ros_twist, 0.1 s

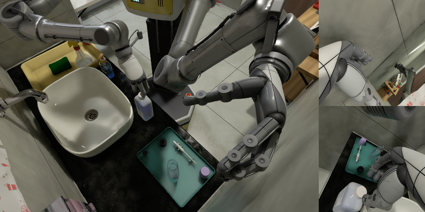R 437 81 229, 0 0 -100, 65 76 0, 41, tips 14 22 134, 25 79 135, 7 79 135, -11 44 72. L 715 361 603, 63 -76 -14, -78 -62 -12, 104, tips 9 10 133, 25 -112 135, 6 -113 135, -11 -113 131. Base. Camera 844 350 856, -47 -22 -85, -36 93 -4

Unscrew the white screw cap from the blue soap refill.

right_twist: {linear: {x: 0.001, y: 0.000, z: -0.024}, angular: {x: 0.00, y: 0.00, z: 0.00}}
right_gripper: {position: 0.040}
right_thumb: {thumb_x: 0.000, thumb_y: 0.000, thumb_z: 0.000}
right_index: {index_x: 0.000, index_y: 0.000, index_z: 0.000}
right_middle: {middle_x: 0.000, middle_y: 0.000, middle_z: 0.000}
right_ring: {ring_x: 0.000, ring_y: 0.000, ring_z: 0.000}
left_twist: {linear: {x: 0.000, y: 0.000, z: 0.000}, angular: {x: 0.00, y: 0.00, z: 0.00}}
left_gripper: {position: 0.104}
left_thumb: {thumb_x: 0.000, thumb_y: 0.000, thumb_z: 0.000}
left_index: {index_x: 0.000, index_y: 0.000, index_z: 0.000}
left_middle: {middle_x: 0.000, middle_y: 0.000, middle_z: 0.000}
left_ring: {ring_x: 0.000, ring_y: 0.000, ring_z: 0.000}
cmd_vel: {linear: {x: 0.000, y: 0.000}, angular: {z: 0.00}}
